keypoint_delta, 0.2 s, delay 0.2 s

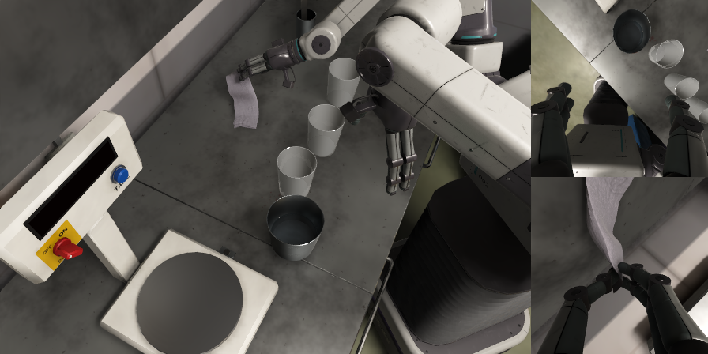R -56 764 872, -85 52 9, -45 -63 -63, 0, tips 0 -9 147, 12 5 148, -12 5 147. L 181 533 424, 0 100 0, -34 0 94, 126, tips 0 75 145, 12 -74 147, -12 -74 147. Camera 854, 0 82 57, 100 0 0

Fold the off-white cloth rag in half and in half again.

R506478495486470517490476510t500513494i500490496m500491496 L500500500
